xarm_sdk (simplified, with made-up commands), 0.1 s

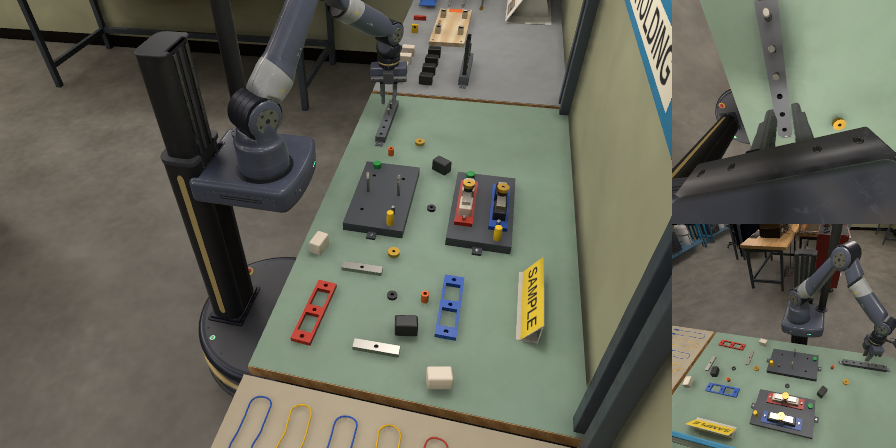R 337 403 941, 1 0 -100, 99 17 1, 24. Base. Camera 631 -1111 1816, -23 70 -67, 96 26 -6
arm.set_servo_cartesian([336.9, 403.3, 940.6, 179.6, 0.3, 99.8])
arm.set_gripper_position(185)
base.move(0.0, 0.0, 0.0)

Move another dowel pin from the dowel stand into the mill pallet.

arm.set_servo_cartesian([329.8, 435.3, 919.2, 179.5, 0.0, 99.8])
base.move(0.1, -0.1, 0.0)
